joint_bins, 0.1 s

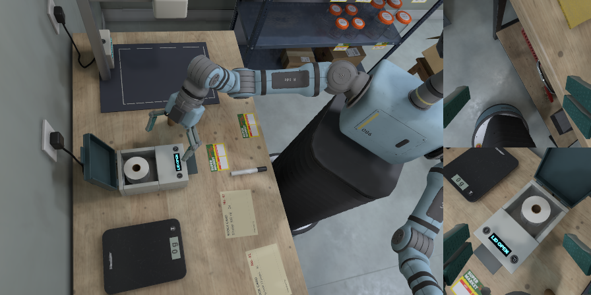R joints 55 54 81 50 -106 -8, 489 -506 1073, 56 -3 -83, -1 -100 2, 119. L joints 56 4 75 13 -114 -158, 564 206 955, 30 -15 -94, 27 -93 24, 120. Torso joints 304. Camera 755 -302 1800, -43 -10 -90, -54 82 17

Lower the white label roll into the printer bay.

128 129 129 129 128 128 254 128 128 128 128 128 128 255 128
